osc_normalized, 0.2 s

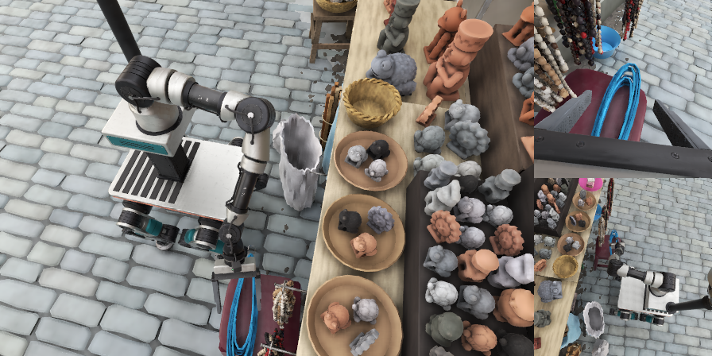R 408 -479 572, 20 -68 -71, -95 -31 3, 118. Camera 574 -600 1669, -15 48 -86, 97 24 -4

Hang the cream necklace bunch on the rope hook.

[-0.027, 0.025, 0.337, 0.002, -0.004, 0.303, -0.84]
